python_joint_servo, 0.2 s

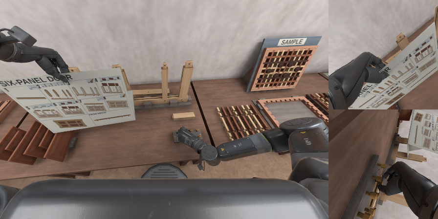R joints 57 48 -125 122 -44 -57 43, 338 -123 51, 81 -13 -57, 16 99 0, 5, tips 15 32 125, 15 61 126, 7 44 74, -10 40 66, -21 39 60. L joints 80 83 -52 121 80 -85 37, 394 371 411, 0 0 -100, -100 -2 0, 0, tips 16 -40 124, 23 -54 125, 6 -51 125, -13 -49 120, -28 -51 109. Torso joints 394. Base. Head 0 55. Camera 63 1 677, 57 0 -82, 0 -100 0
right.servo_j([0.992, 0.834, -2.180, 2.123, -0.768, -0.989, 0.742])
right.gripper.move(0.005)
right.move_thumb(0.015, 0.032, 0.125)
right.move_index(0.015, 0.061, 0.126)
right.move_middle(0.007, 0.044, 0.074)
right.move_ring(-0.010, 0.040, 0.066)
right.move_little(-0.021, 0.039, 0.060)
left.servo_j([1.389, 1.447, -0.910, 2.105, 1.405, -1.485, 0.648])
left.gripper.move(0.000)
left.move_thumb(0.016, -0.040, 0.124)
left.move_index(0.023, -0.054, 0.125)
left.move_middle(0.006, -0.051, 0.125)
left.move_ring(-0.013, -0.049, 0.120)
left.move_little(-0.028, -0.051, 0.109)
torso.move(0.394)
base.move(0.000, 0.000, 0.000)
head.move(-0.001, 0.958)

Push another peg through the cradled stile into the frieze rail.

right.servo_j([0.992, 0.833, -2.179, 2.122, -0.768, -0.990, 0.743])
right.gripper.move(0.000)
right.move_thumb(0.015, 0.033, 0.124)
right.move_index(0.015, 0.058, 0.125)
right.move_ring(-0.010, 0.040, 0.065)
left.servo_j([1.390, 1.446, -0.908, 2.105, 1.404, -1.487, 0.649])
left.move_thumb(0.016, -0.065, 0.113)
left.move_index(0.020, -0.041, 0.119)
left.move_middle(0.005, -0.041, 0.119)
left.move_ring(-0.012, -0.046, 0.119)
left.move_little(-0.027, -0.051, 0.109)
